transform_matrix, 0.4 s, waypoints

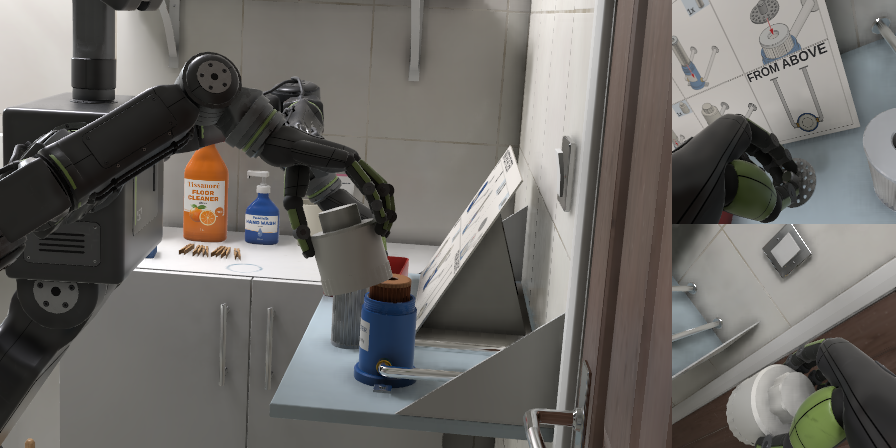R 407 -373 249, 32 -13 -94, 93 25 28, 70, tips 16 6 125, 21 92 125, 5 91 126, -13 85 122, -27 86 109. L 424 112 85, 4 -14 -99, -97 -26 0, 5, tips 15 -37 124, 22 -59 126, 4 -56 124, -12 -53 122, -27 -55 109. Base. Camera 439 -1524 498, -3 98 -20, 100 4 5
right matrix: -0.195 0.928 0.318 0.407 0.959 0.248 -0.134 -0.373 -0.203 0.279 -0.939 0.249; gripper: 0.070; thumb: 0.016 0.006 0.125; index: 0.021 0.092 0.125; middle: 0.005 0.091 0.126; ring: -0.013 0.085 0.122; little: -0.027 0.086 0.109
left matrix: 0.256 -0.966 0.037 0.424 -0.956 -0.259 -0.140 0.112 0.145 0.001 -0.989 0.085; gripper: 0.005; thumb: 0.015 -0.037 0.124; index: 0.022 -0.059 0.126; middle: 0.004 -0.056 0.124; ring: -0.012 -0.053 0.122; little: -0.027 -0.055 0.109
base: 0.000 0.000 0.000

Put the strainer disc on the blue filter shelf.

right matrix: -0.195 0.928 0.319 0.406 0.959 0.248 -0.134 -0.372 -0.204 0.279 -0.938 0.250; gripper: 0.055; thumb: 0.019 0.050 0.115; index: 0.019 0.064 0.123; middle: 0.006 0.076 0.124
left matrix: 0.258 -0.965 0.039 0.423 -0.955 -0.261 -0.140 0.113 0.145 -0.001 -0.989 0.032; gripper: 0.000; thumb: 0.019 -0.047 0.121; index: 0.021 -0.048 0.122; middle: 0.004 -0.055 0.123
